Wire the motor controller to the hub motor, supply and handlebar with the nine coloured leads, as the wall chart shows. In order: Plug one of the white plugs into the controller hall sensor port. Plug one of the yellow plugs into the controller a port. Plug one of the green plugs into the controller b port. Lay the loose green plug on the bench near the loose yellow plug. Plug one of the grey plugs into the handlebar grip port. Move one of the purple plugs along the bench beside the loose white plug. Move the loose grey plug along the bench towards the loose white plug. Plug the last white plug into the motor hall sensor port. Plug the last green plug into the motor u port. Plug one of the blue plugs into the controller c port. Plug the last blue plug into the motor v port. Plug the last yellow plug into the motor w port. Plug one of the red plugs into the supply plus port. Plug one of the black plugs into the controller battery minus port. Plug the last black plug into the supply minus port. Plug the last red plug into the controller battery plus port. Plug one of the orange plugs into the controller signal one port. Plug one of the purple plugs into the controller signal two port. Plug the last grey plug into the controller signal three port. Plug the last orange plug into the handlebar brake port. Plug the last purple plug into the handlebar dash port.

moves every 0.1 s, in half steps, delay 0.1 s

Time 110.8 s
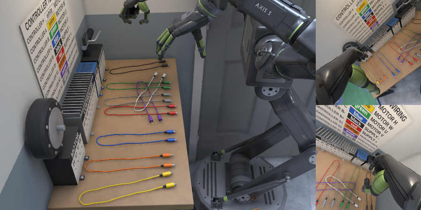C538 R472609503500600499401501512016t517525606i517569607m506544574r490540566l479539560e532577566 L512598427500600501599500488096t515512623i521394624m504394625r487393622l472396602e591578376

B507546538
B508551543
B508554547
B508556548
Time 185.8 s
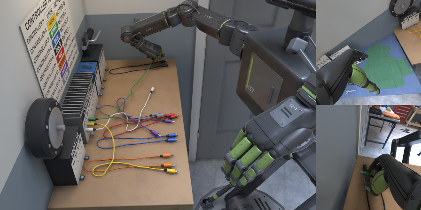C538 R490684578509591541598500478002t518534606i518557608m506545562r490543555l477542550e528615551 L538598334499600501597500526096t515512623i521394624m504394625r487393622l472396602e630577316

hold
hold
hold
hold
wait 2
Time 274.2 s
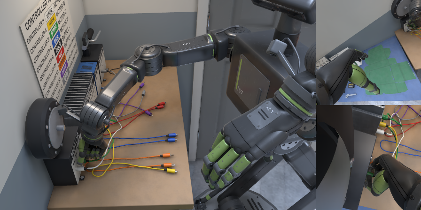C538 R431680402461580453510554583001t515535605i519557608m507545563r490543556l478542550e485621467 L529598333499600501597501526096t515512623i521394624m504394625r487393622l472396602e620577316

R501500506499492504500
R501500506
hold
Rt503519488
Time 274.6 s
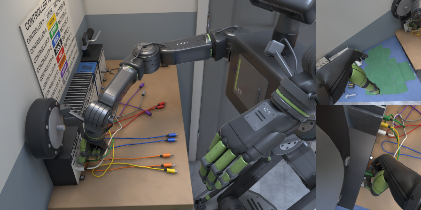C538 R431681402461578451506555584001t516535606i519557608m507545562r490543556l478542550e484621469 L528599333499600501597500526096t515512623i521394624m504394625r487393622l472396602e620577316

hold
Rt503515492i503484490
R500498503t501505497i501494497
R502494504t500499500i500501500
R512482514t501497500i500503500
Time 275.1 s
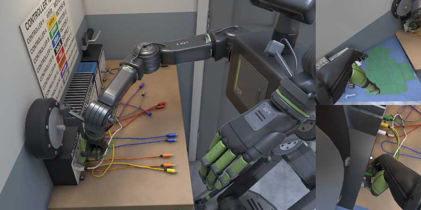C538 R431680402461578451506555584002t516534606i519558609m507545563r490543556l478542550e484621469 L528599333499600501597500526096t515512623i521394624m504394625r487393622l472396602e620577316

R525468527502504501500t501495500i500503500
R542460537504524501500t500497500i499504500
R553460540508546499500t500499500m500499505r500500503l500500503
R557468538511560498500t501501500m500499506r500497506l501499503
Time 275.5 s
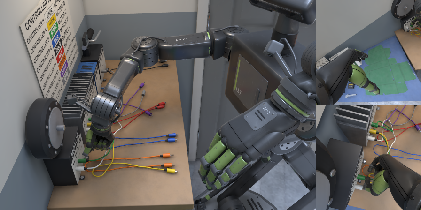C538 R439673410454580461520552583008t516530606i518562608m507545564r490543557l478542551e484617475 L529599333499600501597500526096t515512623i521394624m504394625r487393622l472396602e620578316

R556478532512564496500i500501499m500500506r500498504l501498506
R554488528513566495500m499500506r500498506l501499503e506476470
R550492526512568494500m499500505r500499505l501498503e507462466
R549494525510570493500m500499504l501499503e508468469
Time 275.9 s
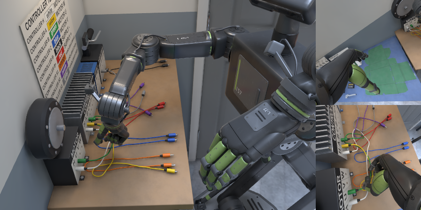C538 R450670417445583494559544568007t517531606i518563608m506544572r490540564l479540556e484612470 L528599333499600501597500526096t515512623i521394624m504394625r487393622l472396602e620578316

R547496524510568490500m500500502e507482473
R545498522508568489500e506488482
R542498520506568487500m500500501l500500501e504492491
R541498522505566489500l500500501e498508503
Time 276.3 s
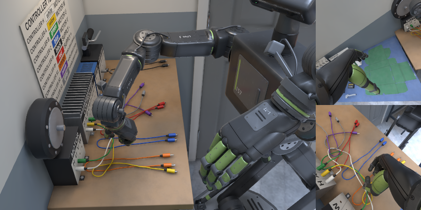C538 R460670422457587525588535532007t517531606i518563608m506544574r490540566l479539559e485608466 L529599333499600501597500526096t515512623i521394624m504394625r487393622l472396602e620577316

R541498522504566488500e494514515
R540500523502568487500
R540500523500568486500
R540498523499566487500
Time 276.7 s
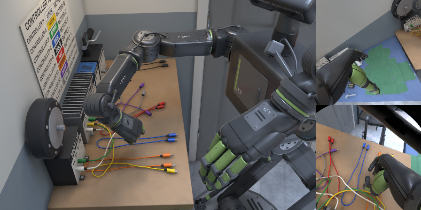C538 R469670427483589542596525486007t517531606i518563608m506543574r490540566l479539559e484611473 L528599333499600501597500526096t515512623i521394624m504394625r487393622l472396602e620577316

R541498525496566488500
R543498526496566488500
R543498526494566488500
R545500527491566489500
